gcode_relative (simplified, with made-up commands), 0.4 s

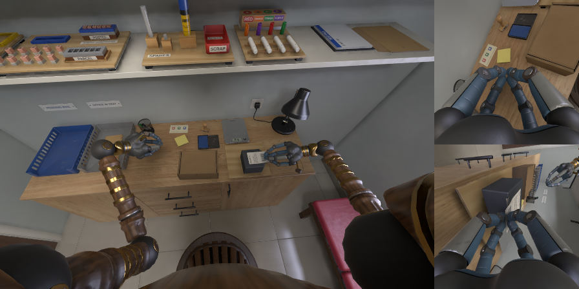R 571 -339 923, 15 89 -43, 75 18 64, 7, tips 0 -12 180, 15 0 179, 1 14 181, -13 0 180. L 661 267 1010, 54 -51 -67, -54 -82 19, 6, tips 0 13 180, 13 0 180, 0 -13 179, -13 0 179. Base. Head -5 55. Camera 107 -9 1755, 57 -5 -82, -9 -100 0

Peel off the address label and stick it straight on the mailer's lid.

T1 G91 G1 X0.3 Y1.2 Z0.3 A0.0 B0.0 C0.0 S0.0
T1 M100 (thumb) 0.0 8.0 -4.3
T1 M100 (index) -9.3 0.0 -5.6
T1 M100 (middle) -0.1 -11.6 -6.2
T1 M100 (ring) 9.3 0.7 -6.2
T2 G91 G1 X0.0 Y0.0 Z0.0 A0.0 B0.0 C0.0 S5.0
